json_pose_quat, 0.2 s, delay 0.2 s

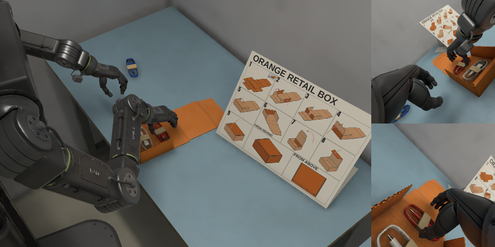R 454 105 837, 11 2 -99, 97 20 11, 56, tips 12 2 105, 18 70 106, 3 71 106, -11 69 103, -23 68 92. L 351 245 907, 11 -19 -98, -98 13 -14, 26, tips 13 -20 104, 18 -58 105, 3 -59 105, -11 -60 102, -23 -61 92. Base. Camera 161 -747 1878, 27 60 -75, 91 -41 0
{"right": {"position": [0.454, 0.105, 0.837], "rotation": [0.038, 0.631, 0.774, 0.043], "gripper": 0.056, "thumb": [0.012, 0.002, 0.105], "index": [0.018, 0.070, 0.106], "middle": [0.003, 0.071, 0.106], "ring": [-0.011, 0.069, 0.103], "little": [-0.023, 0.068, 0.092]}, "left": {"position": [0.351, 0.245, 0.907], "rotation": [0.019, 0.651, -0.751, 0.109], "gripper": 0.026, "thumb": [0.013, -0.020, 0.104], "index": [0.018, -0.058, 0.105], "middle": [0.003, -0.059, 0.105], "ring": [-0.011, -0.060, 0.102], "little": [-0.023, -0.061, 0.092]}, "base": [0.000, 0.000, 0.000]}

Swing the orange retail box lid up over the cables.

{"right": {"position": [0.462, 0.100, 0.892], "rotation": [0.062, 0.604, 0.788, 0.106], "gripper": 0.064, "thumb": [0.013, 0.001, 0.104], "index": [0.018, 0.078, 0.106], "middle": [0.003, 0.078, 0.105], "ring": [-0.011, 0.078, 0.102], "little": [-0.023, 0.079, 0.090]}, "left": {"position": [0.343, 0.200, 0.900], "rotation": [0.009, 0.656, -0.750, 0.082], "thumb": [0.012, -0.020, 0.104], "index": [0.018, -0.059, 0.105], "middle": [0.003, -0.058, 0.105], "ring": [-0.011, -0.060, 0.103]}}
